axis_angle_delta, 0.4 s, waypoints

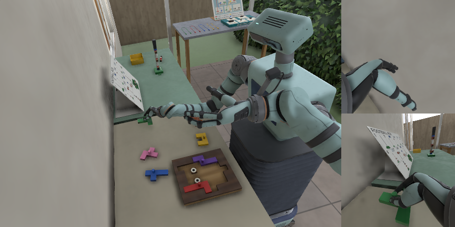R 616 -343 76, 79 -6 -61, -7 -100 0, 3, tips 13 28 105, 14 50 105, 5 37 56. L 474 215 549, 63 -77 8, -77 -61 16, 81, tips 13 10 103, 18 -89 104, 3 -89 105. Base. Camera 607 590 848, -12 -76 -64, -97 23 -10

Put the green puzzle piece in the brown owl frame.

right position: -3.2 6.1 0.5; rotation: 0.01 0.02 1.00 22.4; gripper: 0.0; thumb: 0.1 0.7 -0.2; index: 0.0 -0.6 -0.2; middle: 0.0 0.0 0.1
left position: -0.1 0.0 0.0
base: 0.0 0.0 0.0
